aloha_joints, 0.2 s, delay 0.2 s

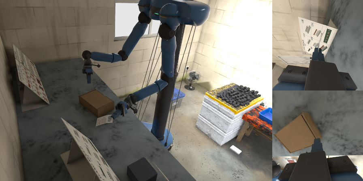R joints -12 26 78 13 -101 4, 580 -62 990, 0 22 -98, 19 -96 -22, 0. L joints 10 -18 91 -106 -33 17, 464 400 971, 75 66 -10, -13 0 -99, 0. Torso joints 813. Base. Camera 648 1290 1739, -29 -80 -52, -95 30 8
[0.170, -0.306, 1.586, -1.851, -0.574, 0.303, 0.00, -0.206, 0.458, 1.355, 0.222, -1.760, 0.064, 0.00, 0.813, 0.000, 0.000, 0.000]

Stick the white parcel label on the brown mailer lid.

[-0.105, -0.368, 1.658, -1.833, -0.550, 0.265, 0.00, -0.232, 0.501, 1.315, 0.320, -1.777, -0.027, 0.00, 0.813, 0.000, 0.000, 0.000]
